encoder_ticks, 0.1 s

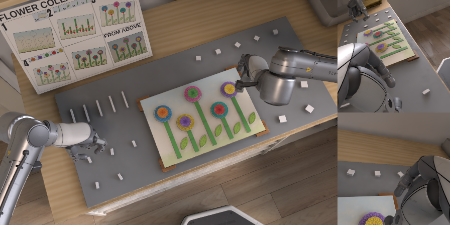R joints 81 59 -64 110 -121 82 -82, 630 -124 101, 11 26 -96, 92 -38 1, 22, tips 15 24 123, 17 77 124, 7 47 80, -11 43 71. L joints 69 93 -55 108 141 -80 -43, 484 363 149, -28 -5 -96, -18 98 0, 9, tips 17 -33 122, 18 -69 124, 7 -47 80, -11 -43 71. Torso joints 578. Base. Camera 250 194 1089, 31 -7 -95, -24 -97 0
2970,2720,1320,3303,670,2976,1112,22,15,24,123,17,77,124,7,47,80,-11,43,71,2831,3105,1417,3272,3652,1137,1563,9,17,-33,122,18,-69,124,7,-47,80,-11,-43,71,578,0,0,2048

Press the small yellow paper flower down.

2967,2809,1351,3355,730,2952,1061,21,15,25,123,17,77,124,7,47,80,-11,43,71,2831,3105,1417,3272,3651,1137,1564,9,17,-33,122,18,-68,123,6,-47,80,-11,-44,71,578,0,0,2048
